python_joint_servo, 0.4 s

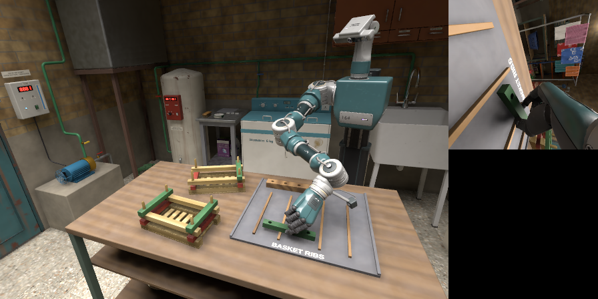R joints 70 8 -85 65 18 -79 36, 705 -13 894, 19 -61 -77, 96 28 1, 9, tips 15 29 124, 16 61 126, 7 44 67, -10 40 59, -21 40 54. Torso joints 706. Base. Camera 1298 237 1427, -71 -60 -38, -62 78 -6
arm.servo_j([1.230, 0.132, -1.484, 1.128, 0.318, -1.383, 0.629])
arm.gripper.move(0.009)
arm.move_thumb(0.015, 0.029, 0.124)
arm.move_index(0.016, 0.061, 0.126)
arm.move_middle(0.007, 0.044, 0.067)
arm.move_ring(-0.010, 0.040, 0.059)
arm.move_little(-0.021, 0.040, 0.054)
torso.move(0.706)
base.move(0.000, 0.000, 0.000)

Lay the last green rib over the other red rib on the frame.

arm.servo_j([1.255, 0.140, -1.495, 1.147, 0.344, -1.397, 0.629])
arm.gripper.move(0.000)
arm.move_thumb(0.016, 0.040, 0.121)
arm.move_index(0.018, 0.051, 0.123)
arm.move_middle(0.007, 0.044, 0.065)
arm.move_little(-0.020, 0.039, 0.054)
torso.move(0.708)
